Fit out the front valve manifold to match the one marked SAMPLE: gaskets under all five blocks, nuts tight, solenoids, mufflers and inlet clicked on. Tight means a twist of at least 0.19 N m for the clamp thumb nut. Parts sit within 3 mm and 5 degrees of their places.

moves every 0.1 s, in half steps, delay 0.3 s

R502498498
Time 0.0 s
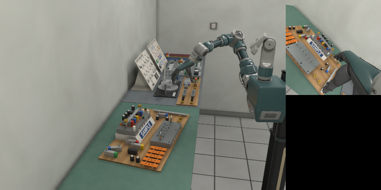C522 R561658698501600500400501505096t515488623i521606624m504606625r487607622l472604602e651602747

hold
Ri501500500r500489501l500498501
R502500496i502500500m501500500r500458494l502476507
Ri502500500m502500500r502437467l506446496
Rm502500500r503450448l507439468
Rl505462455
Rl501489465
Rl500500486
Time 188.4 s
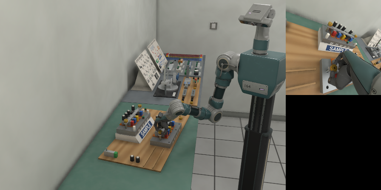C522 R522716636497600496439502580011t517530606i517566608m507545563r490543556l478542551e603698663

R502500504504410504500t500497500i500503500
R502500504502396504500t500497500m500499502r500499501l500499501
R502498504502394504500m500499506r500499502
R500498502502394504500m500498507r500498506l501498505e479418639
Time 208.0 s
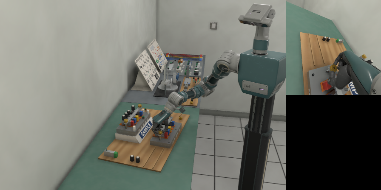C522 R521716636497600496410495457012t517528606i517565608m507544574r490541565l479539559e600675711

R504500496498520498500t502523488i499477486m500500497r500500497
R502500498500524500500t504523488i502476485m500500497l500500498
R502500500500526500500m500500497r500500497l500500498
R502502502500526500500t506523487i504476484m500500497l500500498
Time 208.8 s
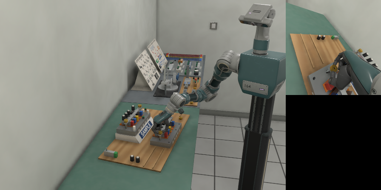C522 R521715636497600495403496477009t515530607i518564608m507544567r490540559l479539554e603682704

R502502502500526500500m500501498r499501499l500501499
R502502502500528500500
R504502502500528498500
R504502502500528498500t507524486r500501499l500501499
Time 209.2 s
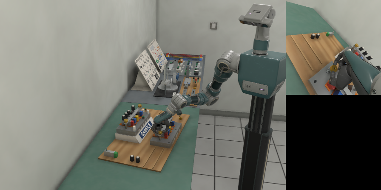C522 R522715636497600496400497495010t515529607i518564608m507544564r491541557l479540552e605686698

R504502502500526498500
R504502502500526500500
R504502502500526500500
R504502502500518498500
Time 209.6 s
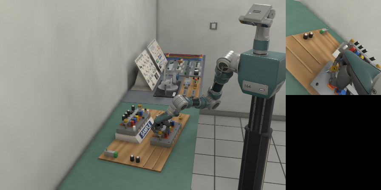C522 R522716636497600496401498512010t514529607i518564608m507545562r490542557l478541551e606690691

hold
hold
Rt508519491i504481489
Rt503507497i501493497
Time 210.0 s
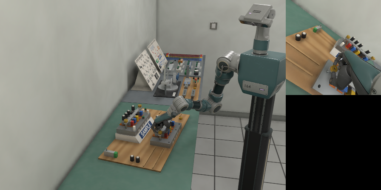C522 R522716636497600496404498530010t513530607i518564608m507545562r490543556l478542551e606693685

Rt500499500i501500500
Rt500498500i501501500
Rt500498500i500502500
Rt499497500i499503500
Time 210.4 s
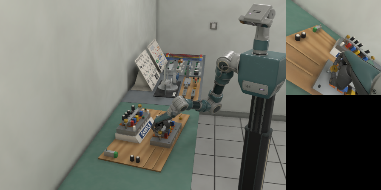C522 R522716636497600496405499530010t513530607i517564608m507545562r490543556l478542551e606693685

Rt500495500i499506500m500499502r500499501l500499501
Rt502496500m500499506r500497503
Rt503498500m500498507r500498506l501498505
Rt503500500m500499507l501499504
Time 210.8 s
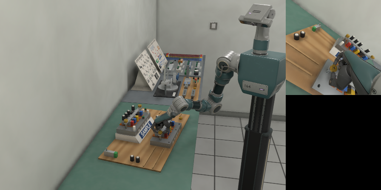C522 R522716637497600496405499531014t513527607i518566608m507545562r490543556l478542551e606693685

Ri500499499m499500506r500500503l501499506
Rr500500502
Rr500500502l500499503
Rm500500501r500500502
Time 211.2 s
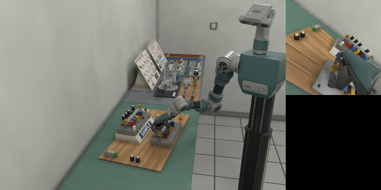C522 R522716636497600496405499531019t515523607i517571608m507543569r490540560l478540554e606693684

Rr500500502l500500501
R502494500r500500502
R502478500
R504464500
R505464507500496500500e488492515
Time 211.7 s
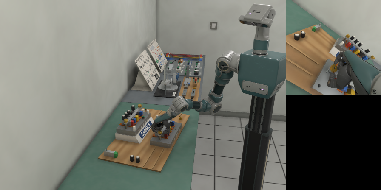C522 R522716636497600496405499531018t516524607i517570607m506543574r490540564l478539559e606693684

R510472517500490500500
R518486536502482500500
R525496549502476500500
R530500560502470502500
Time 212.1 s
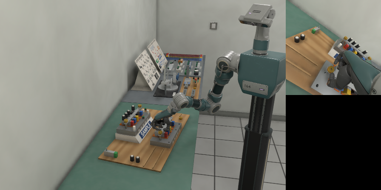C522 R522710637497600496404499530018t516524607i517570607m506543574r490540566l478539559e604692685

R533500566500464502500
R535500568500464500500
R535498568502464500500
R535500566502464500500
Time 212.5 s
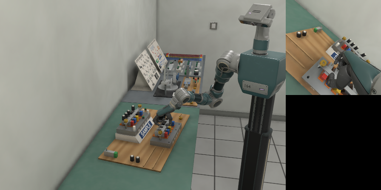C522 R526708646497600497401498512018t516524607i517570607m506543574r490540566l478539559e612686699

R533500566500464500500e558424561
R533498568500464500500e562438539
R533498568502466500500e560450523
R533500566502466500500e553456516
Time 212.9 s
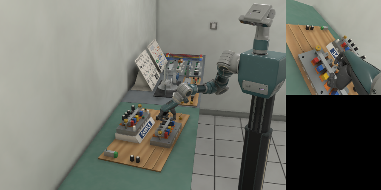C522 R534708661498600497401498484018t516524607i517570607m506543574r490540566l478539559e625671717

R531502564502464500500e545460513
R531502566502464500500e538470506
R531500566502464500500e532484497
R533500566502464500500e525498491
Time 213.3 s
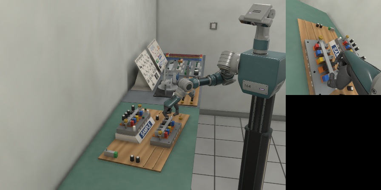C522 R541708676499600498409498459018t516524607i517570607m506543574r490540566l478539559e638659723

R531500564502462500500e516514486
R532500562502462498500e506524483
R532500562500462498500e498526484
R528504557500466498500e490530485
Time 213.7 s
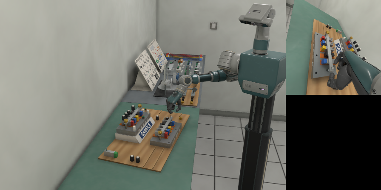C522 R548708691499600499423498436018t516524607i517570607m506543574r490540566l478539559e646655722

R526510553502468498500e484532484
R525518545502472498500e481528488
R522526537502476498500e484512498
R517538530502482498500e483506504
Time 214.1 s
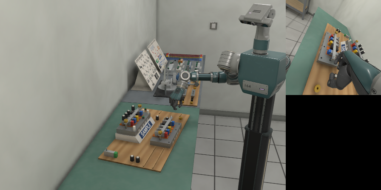C522 R554708703499600499441498419018t516524607i517570607m506543574r490540566l478539559e647660718

R512546523502486498500
R507554513502490498500
R504556504
R502550498
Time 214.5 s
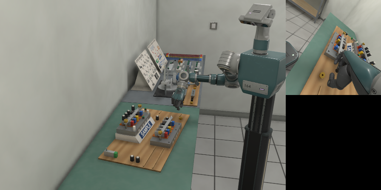C522 R559714714499600500459499409018t516524607i517570607m506543574r490540566l478539559e644664717

R502540498
R502522496
R500506496
hold
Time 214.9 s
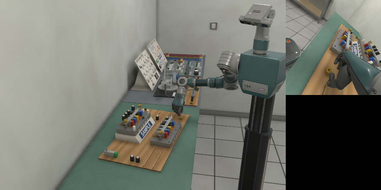C522 R560726716500600500463500407018t516524607i517570607m506543574r490540566l478539559e642667715

hold
hold
hold
R498498498
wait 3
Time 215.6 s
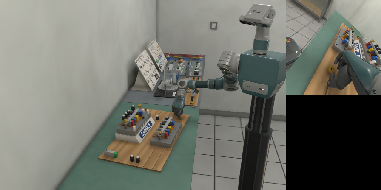C522 R560729716500600500463500407018t516524607i517570607m506543574r490540566l478539559e642668715

R500500496
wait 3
R500510498
R502522498
R502524498
R502518498
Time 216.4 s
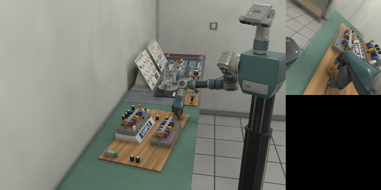C522 R560729716500600500463500407018t516524607i517570607m506543574r490540566l478539559e641668715

R500510496
hold
hold
Rt501503499i500498500
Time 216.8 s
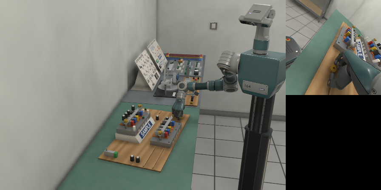C522 R560733717500600500463500407018t516524607i517570607m506543574r490540566l478539559e641669714

Rt501505499i500495500
Rt501505500
Ri500495500
Rt500499500i500498500
Rt500499499i500498499
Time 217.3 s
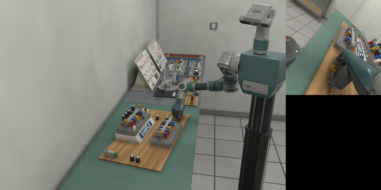C522 R560734716500600500463500407015t517526606i517568607m506543574r490540566l478539559e641670714

Rt500503498i501495498m500500497r500500497l501500497
Rt500506498i501494497
R500494498m500500497r500500497
R500474498t501507498i501493498m500500497r500500497l501500498
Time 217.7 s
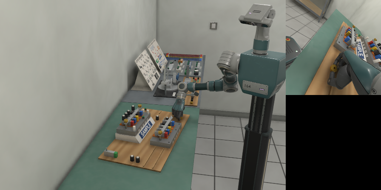C522 R560734716500600500463500407012t517527606i517565608m506543574r490540566l478539559e641670714

R500450496500498500500m500500497l501500498
R497436492500494500500t501507498i501492498m500500497r500500497l500500498
R491434487500488500500m500500497r500500497l500500498e491490511
R488446481500482500500t501507497i502492496m500500497l500500498e476506501
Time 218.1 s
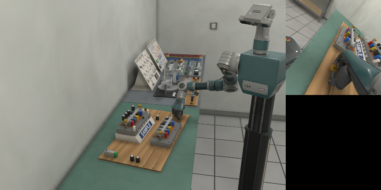C522 R560731716500600500463500407010t517529606i518564607m506543570r490540562l479539556e641669714

R485462474500476500500e467506506
R479472468498468500500m500501498r500501498l500501498
R478476465498464500500
R476480463500462500500
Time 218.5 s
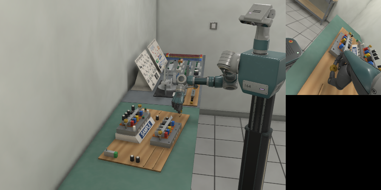C522 R559718714500600500471500404010t517529606i518564608m506543566r490540559l479539553e640667716

R476480461500460500500m500501498r499502499l500501499
R476480459500460500500
R476480461500462500500
R476480461500462500500e439476522
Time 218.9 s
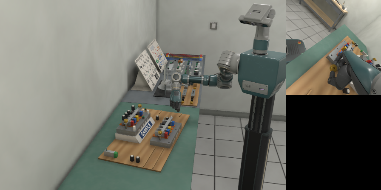C522 R555714708500600500493500400010t517529606i518564608m506544564r491541557l479540552e631666720

R476480461500462500500
R476480463500462500500
R476480463500462500500
R478484463500464500500
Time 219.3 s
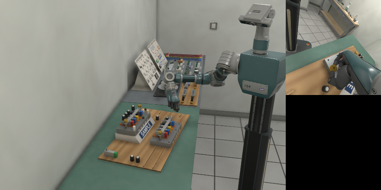C522 R549709699499600500526500403010t518529606i518564608m506545562r490542556l478541551e619662724

R481490468500468500500
R487500474500476500500
R492512481500484500500
R495524489500490500500
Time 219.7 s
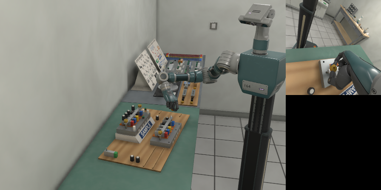C522 R544706693499600500550500413010t518529606i518564608m506545562r490542556l478541551e607659725

R498530496
R500520498
hold
hold
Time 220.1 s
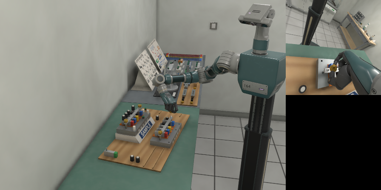C522 R541708688500600500564500423010t518529606i518564608m506545562r490542556l478541551e600659725

R502500498
hold
hold
hold
hold
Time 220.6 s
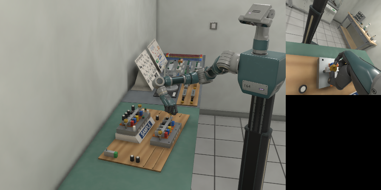C522 R541711688500600500564500423010t518529606i518564608m506545562r490542556l478541551e600659724

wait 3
R504500498498500500500
R504502500
R504504500498500502500
R502506500
R502508498
R500508498
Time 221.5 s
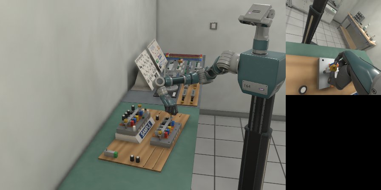C522 R541711688500600499564499423010t518529606i518564608m506545562r490542556l478541551e601660724

R500508498
R502508498
R502506496
R502506496
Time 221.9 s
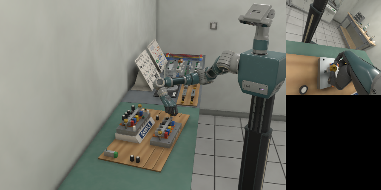C522 R541713688499600498564499423010t517529606i518564608m506545562r490542556l478541551e601660724

R502504498
hold
hold
R502500500500512500500t502505498i500493497r500501500l500501500
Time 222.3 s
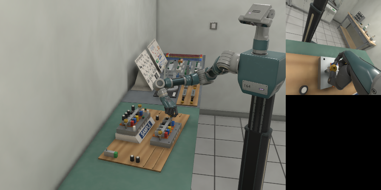C522 R541714688499600498564499423010t517529606i518564608m506545562r490542556l478541551e601661723

R502500502500528500500i500494497
R502500502500558498500t502504499i500495498
R502500502500584498500t501503498
R502500502500598500500t501503499i501496498m500500501
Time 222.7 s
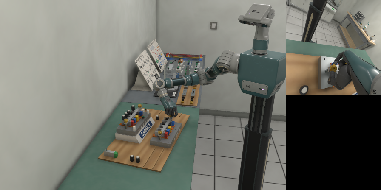C522 R541715688499600498561499421010t517529606i518564608m506545562r490542556l478541551e602661723

R502500500500602500500l501499501
R502500500500602498500t501502499m500500502r500500501
R502500500498602500500t501503499
R502498500500602500500
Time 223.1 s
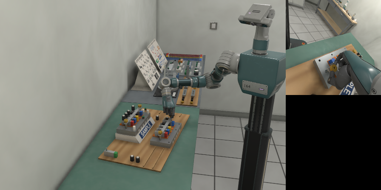C522 R541715689499600499520499402011t518529606i518564608m506545562r490543556l478542551e616667720

R504498498500602500500i501494498m500500499r500500499
R502498498500600500500t501504499l500501499e563544418
R502498496500600500500
R504500496500602498500e532548405
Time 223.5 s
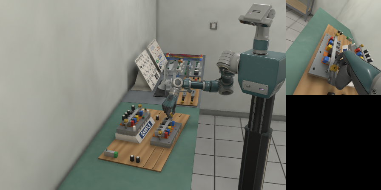C522 R542715689500600499439499421011t518529606i518565608m506545564r490543557l478541552e635674711

R505500494500602498500e521528436
R505500494500600498500t501503499e508514467
R505500494500600498500i500494498e488514485
R505500494502602498500t501502499e464518496
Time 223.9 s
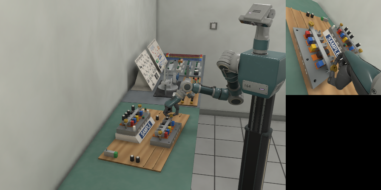C522 R542715690500600498401499484010t518529607i518564608m506545563r490543556l478542551e646684692

R505500494502596498500e445516508
R505498494502568500500e451512511
R505498494502536500500t500502499e469506509
R505498494500514498500i501494497
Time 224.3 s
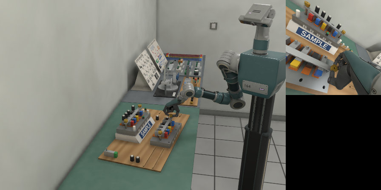C522 R542715690500600497412501548010t518530606i517565608m506545563r490543556l478542551e644687688

hold
hold
R504498496500496500500t500501499i501495498e500492514
R504498498500492500500t500501500i500498500e503484528
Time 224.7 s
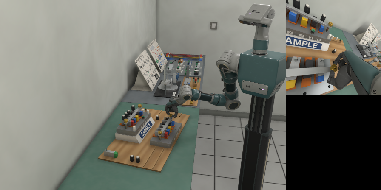C522 R543715690499600498440501580010t519530606i517565609m506545563r490543556l478542551e637689689

R504498498500486500500t500499500i500501500e504478537
R502498498502476500500t500498500i500501500e511470545
R502500500502446502500t500497500i500502499
R502500500500412502500t500497500i500502499e541408601
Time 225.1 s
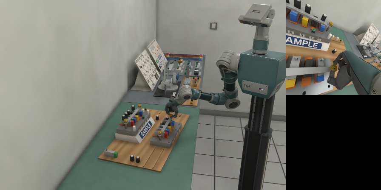C522 R543715690499600498438501579011t519530606i517566609m506545563r490543556l478542551e637687692

R502500502500396502500t499496500i499503499
R500498502498396502500i499503500e514388596
R498496500498408502500e499414566
R496496500500420504500m500500502r500499501l500499501
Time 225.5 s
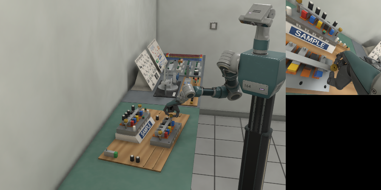C522 R543715689500600499413500549015t519527606i517569608m506545563r490543556l478542551e643675706

R496498500500426504500i500499500m500499505r500499504l500500503e464420558
R498500500500428502500m500500506l500499504e466456535
R496500498500428502500t499499500m500500506r500499507l501497504e466484518
R496498498500424502500m500500505l501498505e461512506
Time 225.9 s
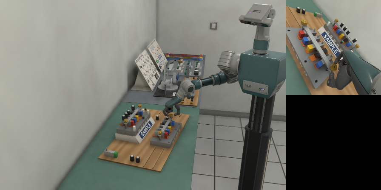C522 R542715690500600499402500482019t518524606i517572608m506545564r490542556l478542551e643654724

R496498496500416502500m500499504r500499505e457548487
R497500492500406502500m500499503r500500502e445574472
R497500492500400500500l500500501e425580466
R499498492500396500500l500500501e408558474
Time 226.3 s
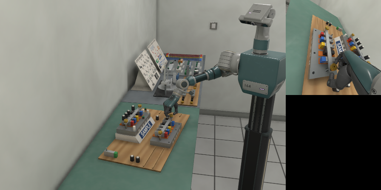C522 R542715690500600499426499433019t517524606i517571608m506544571r490541564l479539557e636649729

R499498494500394500500e398512497
R500498496502392500500
R500500496504392500500
R502500498504394500500e398448515
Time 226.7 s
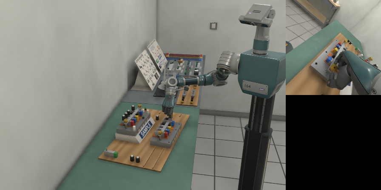C522 R542715689499600498489498401019t517523606i517571608m506543574r490541566l478539559e622664723

R502498498502394500500
R502498498502394500500
R502498498502394502500e422454498
R502498498502400502500t500503500i500497499
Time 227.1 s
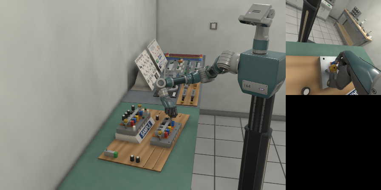C522 R541715689499600498564500423019t517523606i517571608m506543574r490541566l478539559e600656726

R504500498500428500500t501505500i501494499
R502500498500458500500i501495500
R502500498500478500500i500496500
R502500500500490500500i500501500
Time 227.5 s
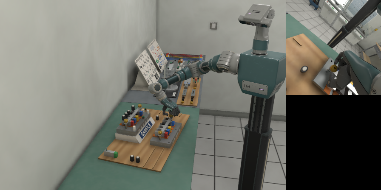C522 R542715689498600498600501491018t517524606i517570608m506543574r490541566l478539559e585646726

R502500500500506500500t500502500i500501500
R500500498500526500500t500501499i501495498
R500500498500562500500t500509496i502487495m500500497r500500498l501500498
R500500498500592498500t501516492i503482490r500500497
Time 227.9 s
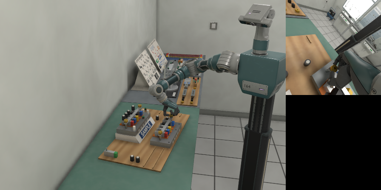C522 R542715689499600498599501512011t518528606i517566608m506543574r490541566l478539559e581644726

R500500498500606498500t501514494i503484492m500500497l501500497e562540503
R498500500500608500500m500500497r500500497
R498500500500608500500t501512495i503485493m500500497r500500497l500500498
R500500500498608500500t501510496i502486494m500500497l500500498
